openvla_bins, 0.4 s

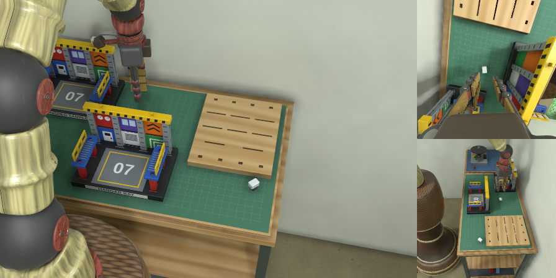R -192 -133 1349, -1 65 76, 5 76 -65, 33. Base. Camera 1094, 1 -65 -76

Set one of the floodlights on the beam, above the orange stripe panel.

129 154 165 127 127 126 64 128 128 128
